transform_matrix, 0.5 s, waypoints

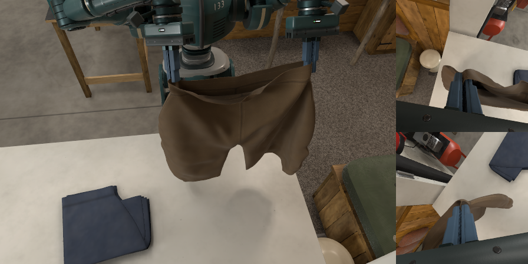R 508 -114 589, 57 0 -82, -53 -76 -37, 2. L 513 220 586, 57 1 -82, 0 -100 -1, 3. Base. Camera 1025 -118 1086, -57 7 -82, 12 99 0
right matrix: 0.631 -0.530 0.566 0.508 -0.645 -0.764 0.003 -0.114 0.431 -0.367 -0.824 0.589; gripper: 0.002
left matrix: 0.821 0.004 0.571 0.513 -0.002 -1.000 0.009 0.220 0.571 -0.009 -0.821 0.586; gripper: 0.003
base: 0.000 0.000 0.000

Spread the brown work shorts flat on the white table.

right matrix: 0.630 -0.531 0.567 0.538 -0.645 -0.764 0.001 -0.115 0.432 -0.367 -0.824 0.629; gripper: 0.000
left matrix: 0.820 0.003 0.572 0.542 -0.007 -1.000 0.016 0.221 0.572 -0.018 -0.820 0.627; gripper: 0.006
